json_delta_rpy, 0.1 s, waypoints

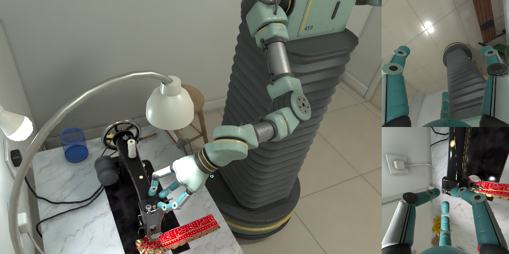R 419 -687 210, -16 -66 -74, 46 61 -64, 26, tips 0 -21 146, 18 10 147, -18 11 147. L 499 -29 450, 0 0 -100, 0 -100 0, 142, tips 0 82 147, 71 -41 147, -71 -41 147. Camera 893 -864 923, -65 34 -68, 41 91 7

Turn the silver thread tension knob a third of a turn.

{"right": {"position": {"x": -0.1, "y": 10.7, "z": 0.1}, "rotation": {"roll": -6.2, "pitch": 9.1, "yaw": 6.3}, "thumb": {"thumb_x": 0.0, "thumb_y": -0.4, "thumb_z": 0.0}, "index": {"index_x": 0.1, "index_y": 0.0, "index_z": 0.0}, "middle": {"middle_x": 0.1, "middle_y": -0.1, "middle_z": 0.0}}, "left": {"position": {"x": 0.1, "y": -0.4, "z": -0.3}, "rotation": {"roll": -0.1, "pitch": -0.1, "yaw": 0.0}}}
